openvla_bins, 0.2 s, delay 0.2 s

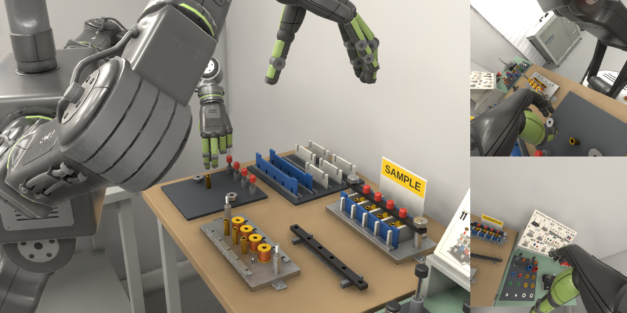R 106 -107 701, 3 90 43, 99 -7 8, 96, tips 15 -12 123, 21 106 124, 4 106 125, -13 107 122, -28 104 102. L -61 8 1347, 3 91 42, -12 -41 90, 25, tips 15 -27 124, 24 -67 126, 6 -67 125, -10 -40 66, -21 -39 60. Base. Camera 1542, -3 -90 -43

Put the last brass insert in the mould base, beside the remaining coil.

128 128 128 128 128 128 255 128 128 128 128 128 128 128 128 128 128 128 128 128 128 128 127 138 139 128 128 128 66 128 128 128 128 128 128 128 128 128 128 128 128 128 128 128 128 128 128
